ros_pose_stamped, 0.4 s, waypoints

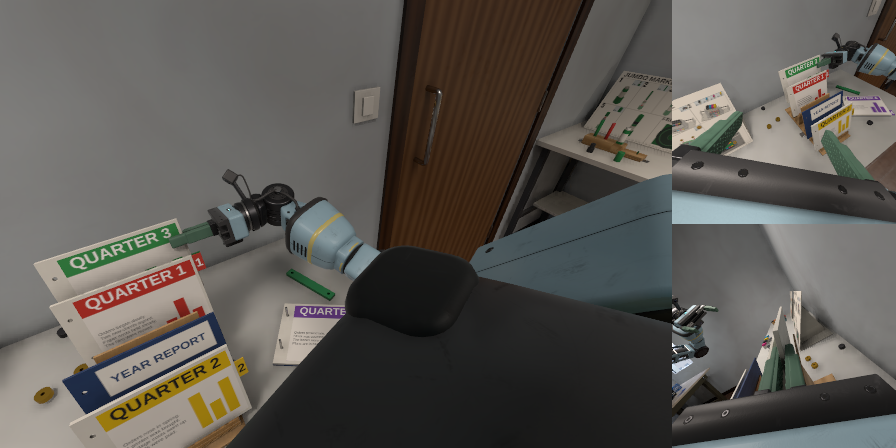R 608 -232 239, 33 94 0, 89 -32 -32, 6. L 445 185 383, 60 -64 -48, -80 -52 -29, 110. Base. Head -53 38. Camera 107 -68 620, 48 -62 -62, -79 -61 0
right_pose: {position: {x: 0.6077, y: -0.2315, z: 0.2390}, orientation: {x: -0.638, y: -0.310, z: -0.503, w: 0.495}}
right_gripper: {position: 0.0057}
left_pose: {position: {x: 0.4453, y: 0.1848, z: 0.3832}, orientation: {x: 0.718, y: -0.472, z: 0.497, w: 0.122}}
left_gripper: {position: 0.1100}
base: {forward: 0.0000, left: 0.0000, turn_left: 0.000}
head: {pan: -0.918, tilt: 0.670}

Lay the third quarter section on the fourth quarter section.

right_pose: {position: {x: 0.6097, y: -0.3009, z: 0.3278}, orientation: {x: -0.649, y: -0.215, z: -0.496, w: 0.535}}
right_gripper: {position: 0.0005}
left_pose: {position: {x: 0.4453, y: 0.1849, z: 0.3833}, orientation: {x: 0.718, y: -0.472, z: 0.497, w: 0.122}}
